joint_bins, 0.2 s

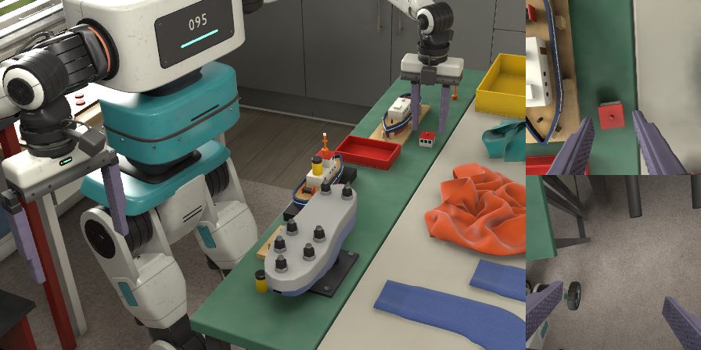R joints 111 89 -89 109 -82 111 -153, 341 -467 1048, 0 0 -100, -10 -100 0, 128. L joints 85 79 -98 101 -93 78 -52, 403 451 851, -1 0 -100, 96 27 -1, 50. Torso joints 361. Base. Camera 1089 -901 1641, -57 64 -52, 77 63 -7

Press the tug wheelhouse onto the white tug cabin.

128 128 128 128 128 128 128 255 128 128 128 128 128 128 128 100 128 128 128 128
